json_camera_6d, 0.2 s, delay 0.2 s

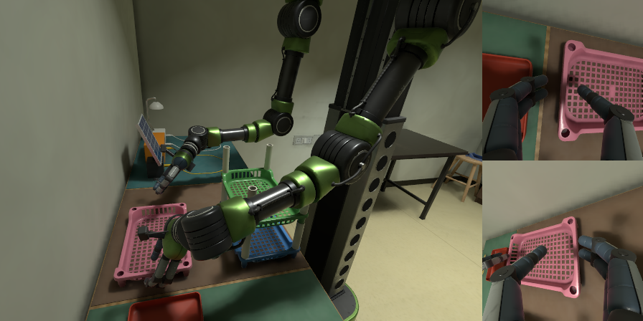R -266 92 789, -57 79 -22, -32 3 95, 48, tips 0 -33 145, 12 32 147, -12 32 147. L -201 250 563, -56 74 38, -24 -58 78, 45, tips 0 31 145, 12 -31 146, -12 -31 146. Base. Camera 538, 7 -90 -42
{"right": {"position": [-0.266, 0.092, 0.789], "rotation": [-0.758, -0.607, -0.239, -0.320, 0.028, 0.947], "gripper": 0.048, "thumb": [0.000, -0.033, 0.145], "index": [0.012, 0.032, 0.147], "middle": [-0.012, 0.032, 0.147]}, "left": {"position": [-0.201, 0.250, 0.563], "rotation": [-0.796, -0.348, -0.495, -0.236, -0.576, 0.783], "gripper": 0.045, "thumb": [0.000, 0.031, 0.145], "index": [0.012, -0.031, 0.146], "middle": [-0.012, -0.031, 0.146]}, "base": [0.000, 0.000, 0.000]}

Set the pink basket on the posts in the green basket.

{"right": {"position": [-0.273, 0.126, 0.808], "rotation": [-0.807, -0.552, -0.208, -0.261, 0.018, 0.965], "gripper": 0.049, "thumb": [0.000, -0.033, 0.145], "index": [0.012, 0.032, 0.147], "middle": [-0.012, 0.032, 0.147]}, "left": {"position": [-0.201, 0.250, 0.563], "rotation": [-0.797, -0.348, -0.494, -0.234, -0.575, 0.784], "gripper": 0.045, "thumb": [0.000, 0.032, 0.145], "index": [0.012, -0.030, 0.146], "middle": [-0.012, -0.030, 0.146]}, "base": [0.000, 0.000, 0.000]}
